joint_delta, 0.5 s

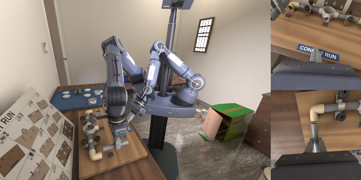R joints 4 48 12 79 -34 60 -102, 560 -186 70, 0 0 -100, -81 -59 0, 19. L joints -94 75 -43 115 -33 -24 70, 350 -201 35, 50 -46 -73, -67 -74 1, 0. Torso joints 533. Base. Camera 938 -38 478, -91 -19 -36, -22 98 4

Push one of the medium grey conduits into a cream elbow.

R502507498499499495500481 L517505519496482515504501 T499 B500500500
